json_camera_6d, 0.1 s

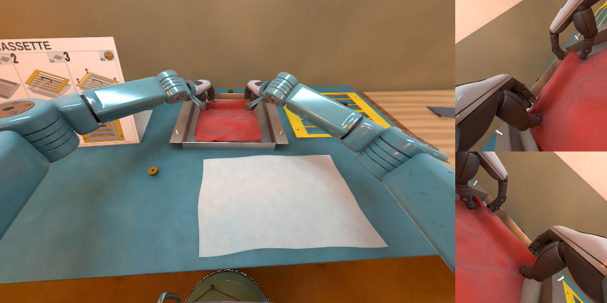R 90 -199 625, -9 32 94, -23 -93 29, 26, tips 15 26 124, 21 68 125, 4 67 125. L -77 -201 627, 15 33 93, -36 90 -27, 25, tips 15 -27 123, 21 -67 125, 4 -67 125. Base. Head 0 50. Camera 380, 0 -64 -77
{"right": {"position": [0.090, -0.199, 0.625], "rotation": [-0.969, 0.191, -0.157, -0.230, -0.929, 0.289], "gripper": 0.026, "thumb": [0.015, 0.026, 0.124], "index": [0.021, 0.068, 0.125], "middle": [0.004, 0.067, 0.125]}, "left": {"position": [-0.077, -0.201, 0.627], "rotation": [0.923, 0.294, -0.249, -0.357, 0.896, -0.265], "gripper": 0.025, "thumb": [0.015, -0.027, 0.123], "index": [0.021, -0.067, 0.125], "middle": [0.004, -0.067, 0.125]}, "base": [0.000, 0.000, 0.000], "head": [0.000, 0.871]}

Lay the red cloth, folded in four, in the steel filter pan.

{"right": {"position": [0.090, -0.199, 0.626], "rotation": [-0.969, 0.191, -0.157, -0.230, -0.929, 0.289], "gripper": 0.026, "thumb": [0.015, 0.025, 0.124], "index": [0.021, 0.068, 0.125], "middle": [0.004, 0.068, 0.125]}, "left": {"position": [-0.077, -0.201, 0.628], "rotation": [0.923, 0.294, -0.250, -0.357, 0.896, -0.265], "gripper": 0.003, "thumb": [0.017, -0.044, 0.119], "index": [0.021, -0.058, 0.122], "middle": [0.004, -0.062, 0.123]}, "base": [0.000, 0.000, 0.000], "head": [-0.002, 0.872]}
